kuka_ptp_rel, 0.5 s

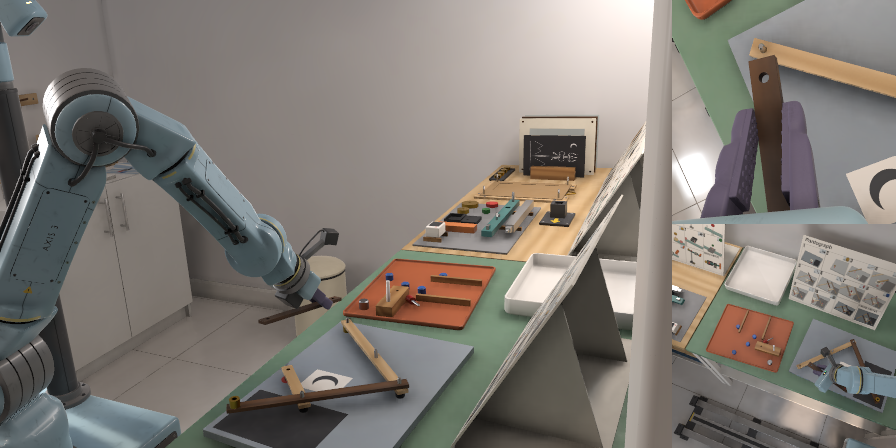R joints -11 27 45 126 25 -6 133, 368 409 106, 22 64 -74, 95 -33 0, 17. Torso joints 416. Base. Camera 883 -510 559, -44 85 -28, 89 44 -7

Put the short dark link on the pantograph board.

PTP_REL {A1 -7.39, A2 -0.28, A3 -8.07, A4 2.16, A5 15.62, A6 -16.66, A7 9.58}
GRIP(9.9)
